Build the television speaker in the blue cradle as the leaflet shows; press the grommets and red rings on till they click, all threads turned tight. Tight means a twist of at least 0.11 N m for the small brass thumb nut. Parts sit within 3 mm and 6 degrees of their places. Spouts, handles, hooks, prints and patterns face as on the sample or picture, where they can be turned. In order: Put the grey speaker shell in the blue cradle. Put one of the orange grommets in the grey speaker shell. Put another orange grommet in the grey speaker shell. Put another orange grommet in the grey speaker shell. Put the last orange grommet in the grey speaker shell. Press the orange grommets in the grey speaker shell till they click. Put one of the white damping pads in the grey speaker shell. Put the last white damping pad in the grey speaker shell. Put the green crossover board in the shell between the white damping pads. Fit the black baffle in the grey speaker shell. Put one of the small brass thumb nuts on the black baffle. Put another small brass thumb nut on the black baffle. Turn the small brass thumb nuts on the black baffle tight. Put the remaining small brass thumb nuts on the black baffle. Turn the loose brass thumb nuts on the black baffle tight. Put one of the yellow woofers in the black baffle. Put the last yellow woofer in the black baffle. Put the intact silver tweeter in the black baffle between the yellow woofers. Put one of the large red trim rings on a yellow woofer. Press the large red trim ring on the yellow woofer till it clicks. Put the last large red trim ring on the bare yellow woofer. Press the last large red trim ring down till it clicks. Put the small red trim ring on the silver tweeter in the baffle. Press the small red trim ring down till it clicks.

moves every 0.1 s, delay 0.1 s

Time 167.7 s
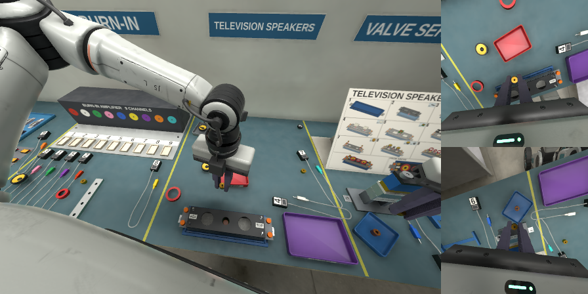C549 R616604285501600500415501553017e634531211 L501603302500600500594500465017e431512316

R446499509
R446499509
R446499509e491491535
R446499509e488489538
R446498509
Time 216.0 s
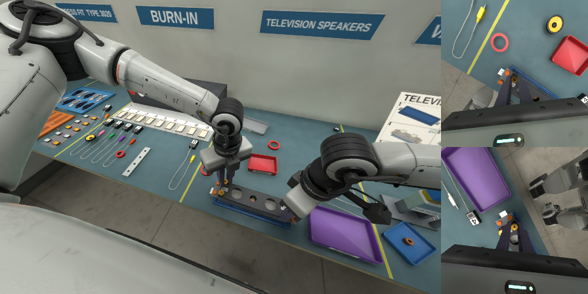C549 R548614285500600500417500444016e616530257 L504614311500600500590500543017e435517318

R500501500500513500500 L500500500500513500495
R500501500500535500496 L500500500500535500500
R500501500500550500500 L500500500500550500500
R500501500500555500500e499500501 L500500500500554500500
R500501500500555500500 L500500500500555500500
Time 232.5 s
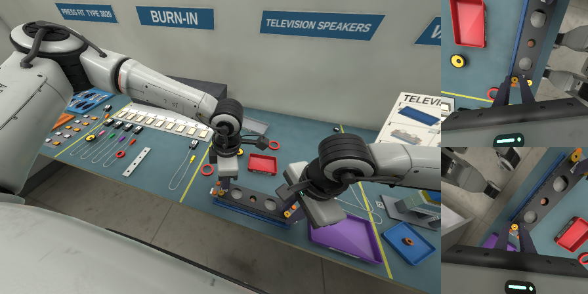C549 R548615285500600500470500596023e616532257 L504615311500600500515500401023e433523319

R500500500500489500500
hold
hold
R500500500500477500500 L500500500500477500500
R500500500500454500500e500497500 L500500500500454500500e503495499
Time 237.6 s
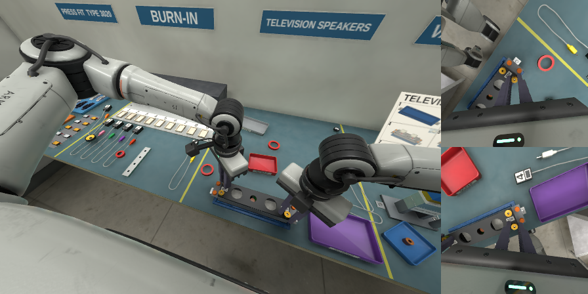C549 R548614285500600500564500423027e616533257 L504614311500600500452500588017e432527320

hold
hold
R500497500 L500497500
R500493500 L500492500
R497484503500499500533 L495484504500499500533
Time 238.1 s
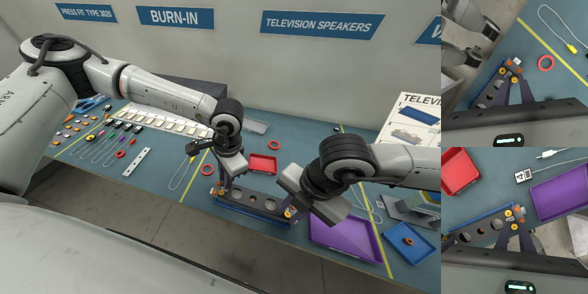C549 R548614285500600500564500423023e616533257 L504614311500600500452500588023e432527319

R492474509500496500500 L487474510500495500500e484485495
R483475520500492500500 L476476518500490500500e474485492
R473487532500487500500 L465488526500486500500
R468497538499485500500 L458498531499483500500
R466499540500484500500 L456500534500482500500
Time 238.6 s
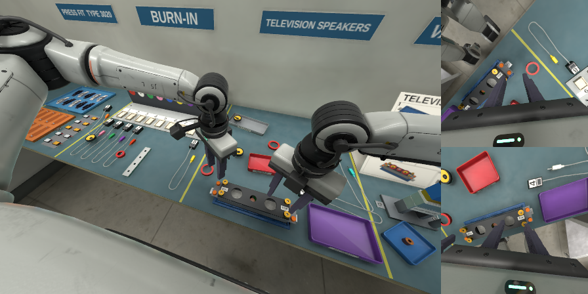C549 R541604294500600500573500432056e609528264 L494604319500600500440500580056e420522316

R466499540501484500500 L457500533500482501500
R466499540501484500500 L457499533500482501500
R466500541501484500500 L456500533500482501500e474502486
R467500541501484501500 L457500533500482500500e477500486
R471500535501486501500 L457500531501482500500e478503486
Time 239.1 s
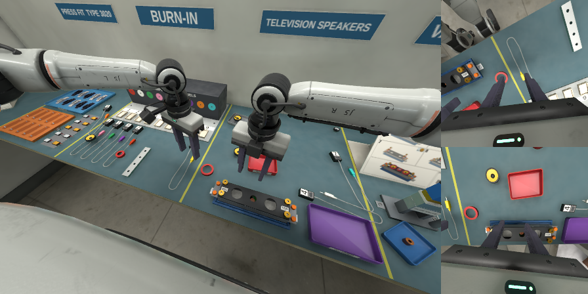C549 R522604316501600499590499457056e586530279 L469604337500600500417500555056e401525308

R478500527501489500500 L455500530501482501500
R486500518501493500500 L453500528500482501500
L452499524500482501500
L452499521501481501500
L451499518501481500500
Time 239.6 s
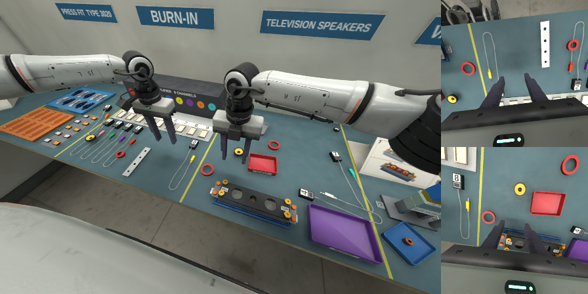C549 R511604328500600499596499473056e571532283 L444604352500600500403500523056e390528301

R500500501501500500500 L449500514500481500500
L449500511500481501500e486502485
L449500508500481501500e487501485
L448499505500482501500
L446500500500482501500
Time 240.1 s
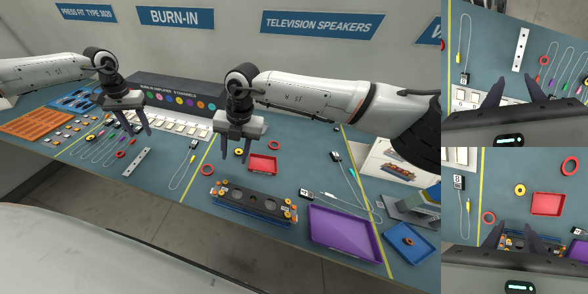C549 R511604328500600500596500473056e571532283 L416604359500600500401500487056e382530293

L446499497501481500500
L446499494501481500500
L446500492500482501500
L447500491500483501500
L447500490500482501500
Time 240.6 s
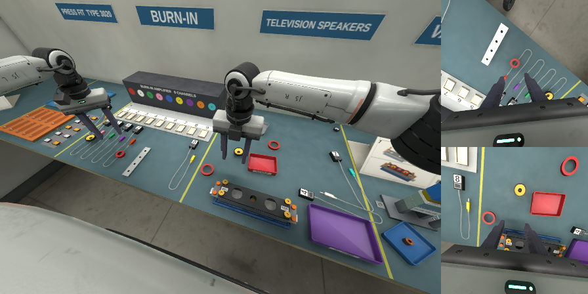C549 R511603328500600500596500473056e572532283 L386604357500600500412501453056e375534283

L447500489500482500500
L447500490500482500500
L447500490500482501500
L447500490500483501500
L453500491500485501500
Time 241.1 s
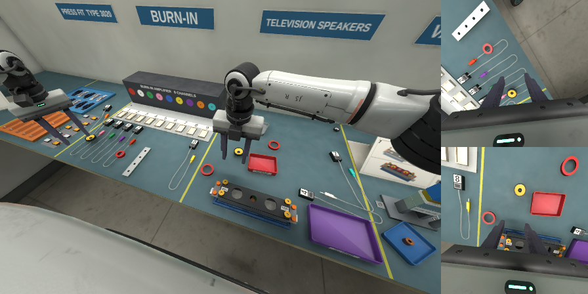C549 R511603328500600500596500473056e571532283 L357603351501600500433501426056e372536277

L464499493500488501500
L478499496500482501500
L490500499500468501500
L498500501500458501500e502497502
L500500501500454500500
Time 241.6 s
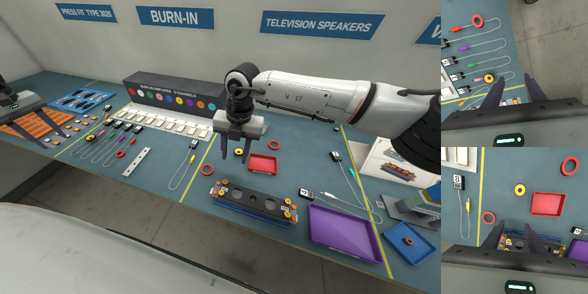C549 R511603328500600500596500473056e571532283 L340603347500600500467500406056e373535280

L501500501500464500500
L500501500500483500500
hold
hold
hold
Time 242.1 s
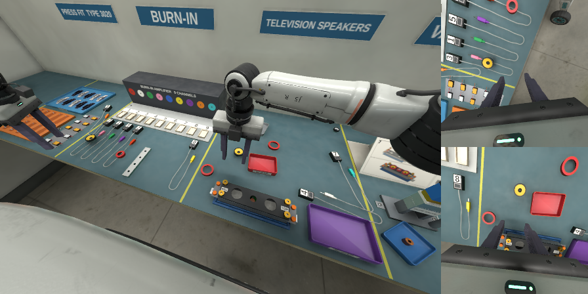C549 R511604328500600500596500473056e571532283 L340604348500600500516500401056e373535280

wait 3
R501500501
hold
R500500500
hold
B502500500
B510500500
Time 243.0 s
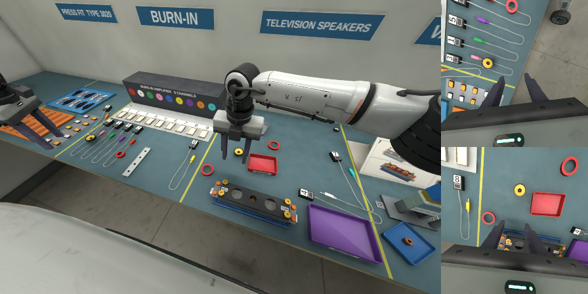C549 R512604328500600500596500473056e571532283 L340604348500600500516500401056e373535280

L501500501 B525500500
B539500500
B547500500
B545500500
B535500500
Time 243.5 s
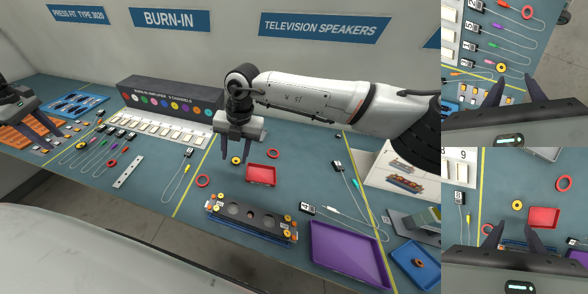C549 R512604328500600500596500473056e571532283 L341604348500600500515500401056e373535280

B519500500
hold
hold
hold
hold
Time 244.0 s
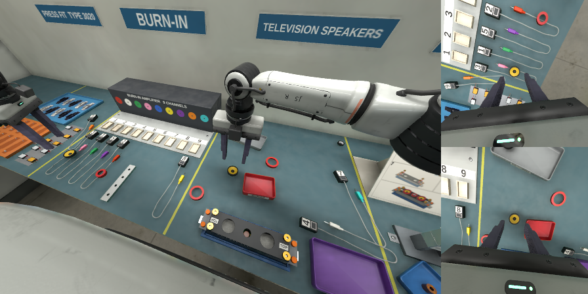C549 R512604328500600500596500473056e571532283 L341604348500600500516500401056e373535280

hold
hold
R500500500500499500500 L500501500
R500504500500496500500 L500507500500497500500
R500508500500492500500 L500515500500493500500
R500511500500487500500 L500524501500490500500
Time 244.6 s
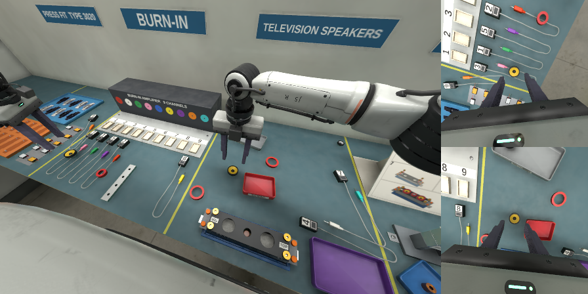C549 R512604328500600500597500476056e571532283 L341605348500600500517500402056e373535280

R500514500500484500500 L500530502500488500500
R500516500500483500500 L500531501500490500500
R500515500500483500500 L500527500500494500500
R500515500500483500500 L500518500500497500500
R500515501500483500500 L500509500500499500482
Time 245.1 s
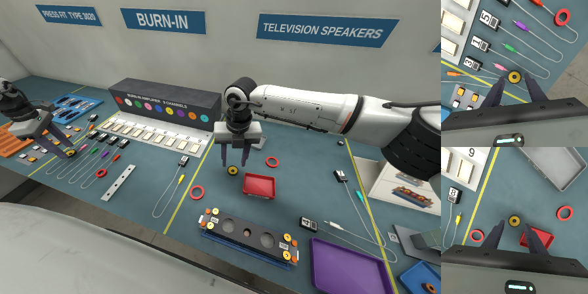C549 R512612328500600500600500505056e571536283 L341620348500600500534500406056e374538283

R500517501500486500500 L500503500
R500519500500490500500
R500516500500494500500
R500511500 L500500500
hold
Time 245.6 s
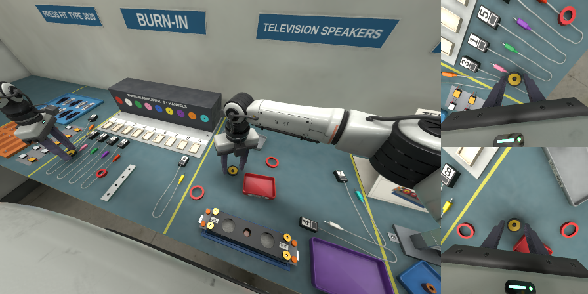C549 R512621329500600500596500527056e570542284 L341622348500600500535500406042e375539283

R500501500
R500500500500500500482 L500500500500500500495
hold
hold
hold
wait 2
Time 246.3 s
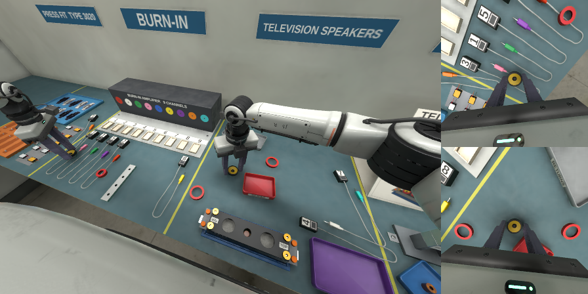C549 R512622329500600500596500528042e570542284 L341622348500600500535500406042e375539283

L500498500
R500500500500500500495 L500487500
L502473500
L507461501
L515458505
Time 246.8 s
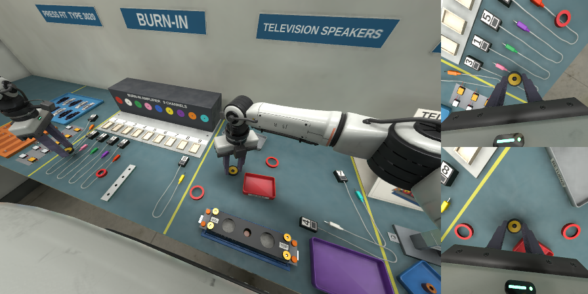C549 R512622329500600500596500528041e570542284 L341616348500600500535500406042e374538282

L531472509
L546490513
L552499514
L554500512
L555500509
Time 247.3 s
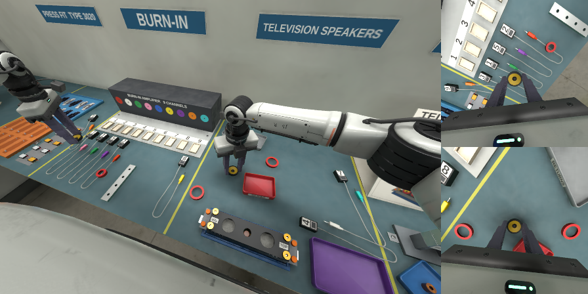C549 R512622328500600500596500528041e570542284 L359604354499600500535500406042e373535280

L555500505
L554500500500499499500e503496504
L555500497e503495504
L555500493e503496504
L553500488
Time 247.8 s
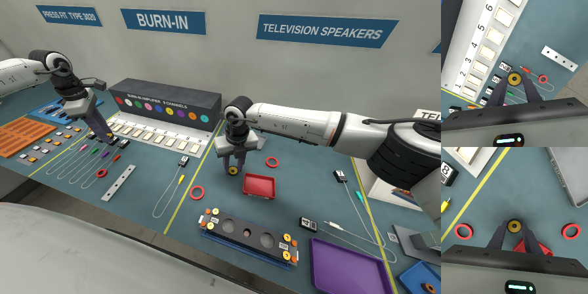C549 R512623329500600500596500528041e570542284 L390604356499600500536501407042e374534282

L551500484
L550500480
L549500477
L548500473
L546500470
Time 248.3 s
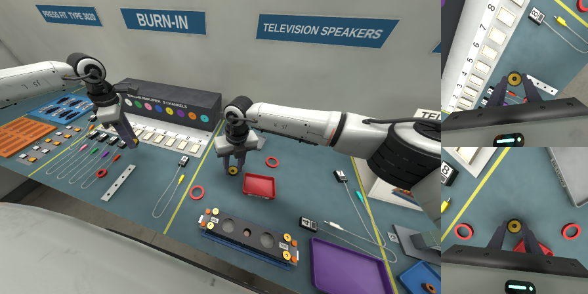C549 R512622329500600500596500528041e570542284 L418604347499600500536501407042e376533285

L544500468e504496506
L543500467e507493509
L543500466e509493512
L542499465e512494515
R500498500 L542499466e517492519
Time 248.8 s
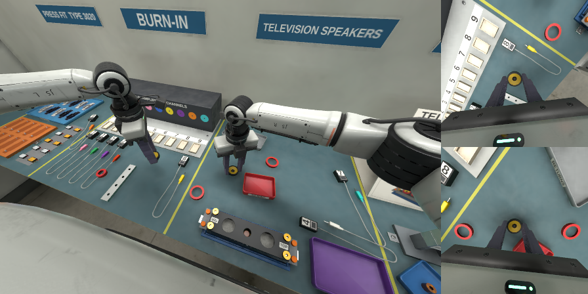C549 R512622329500600500596500528041e570542284 L443604329499600501536501407042e379531289

R500491500 L543500466499499499500e521491522
R500480500 L543500466
R501469499 L543500466
R501462496 L543500465
R505468485500498500500 L543500466
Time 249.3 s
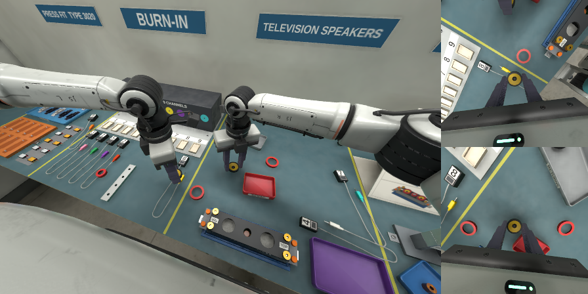C549 R512614328500600500596500528041e571538283 L466604310499600500536500407042e393526302

R509479474500497500500 L543500466e549489526
R509491474500497500500 L543500465e554489523
R507497480499497500500 L543500466e557492519
R503500489 L542500466e559495514
L541499467e559494508
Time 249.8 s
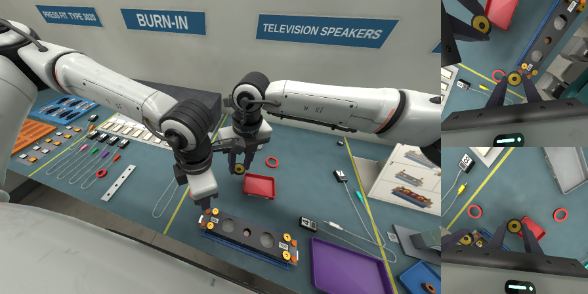C549 R515604318500600500595500532041e581532281 L490604292499600500536501407042e421521316

L534500473
R500500500 L524500481
R500500500 L512500490
L504500497
hold
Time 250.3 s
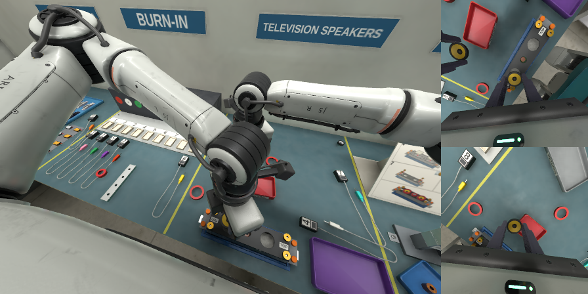C549 R516604317500600500595500533041e581532281 L506604279500600500537500407042e444519319

hold
hold
hold
L499500500
R500500499
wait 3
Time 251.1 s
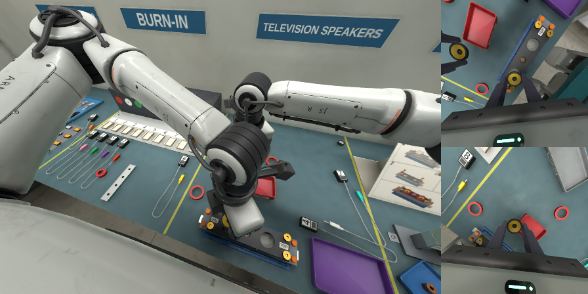C549 R516604316500600500595500533041e581532281 L506604279500600500537500407042e444519319

R508498497 L500510500
R518496494 L500520500
R529495491 L500521500
R537494488 L500517500
R540493487 L500513500
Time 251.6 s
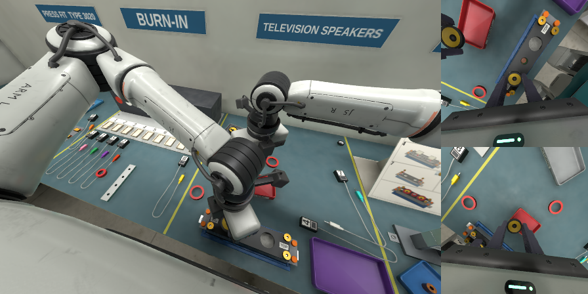C549 R525602314500600500595500533041e589531278 L505612279500600500536500407042e445523319

R539493487 L500509500500500500510
R530495490 L500505500500500500509
R520497493
R510498496
R504499499
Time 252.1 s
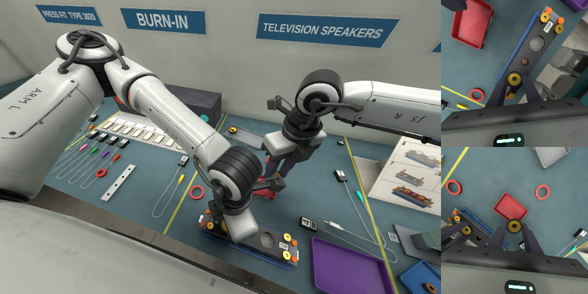C549 R541600308500600500595500533041e604530268 L505615279500600500537500407051e446526320

hold
hold
L500496500
L499491501500500500513
L497480503
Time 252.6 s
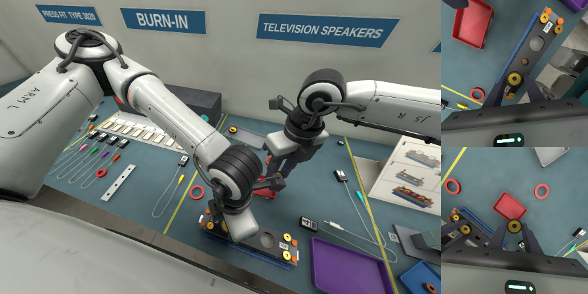C549 R542600308500600500595500533041e605530267 L505614279500600500536500407051e446525320

L493472508
L483478519
L473489530e454494496
L468496535
L470498534
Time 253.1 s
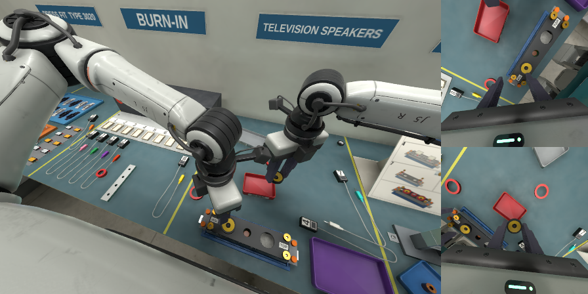C549 R542600308500600500595500533041e605530267 L496604289500600500537500407065e432520318

L476499527
R500500500 L483499519
L491499510
hold
hold
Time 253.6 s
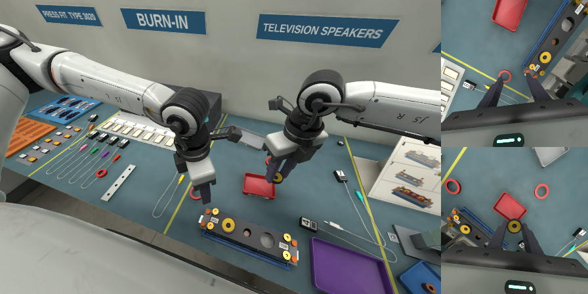C549 R542600308500600500595500533041e605530268 L487604300500600499536499407065e414522314

hold
hold
R497501490500498500500
R494502479500497500500
R491504468500495500500
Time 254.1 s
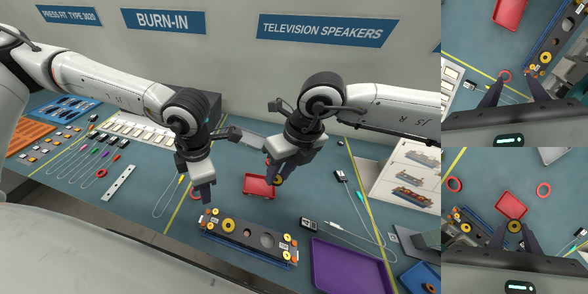C549 R541600305500600500594500534041e605530267 L487604300500600500536500407065e414522314

R489505461500494500500
R488505457500493500500
R487505456499493501500e501498498
R487505456499493501500
R488505458499493500500
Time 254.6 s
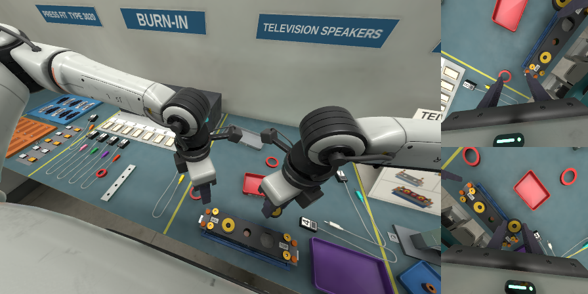C549 R535603283500600501589500545041e608530265 L487604300500600500536500407065e414522314

R491504467499495500500
R494502478499497500500
R496501489499498500500
hold
R500500500
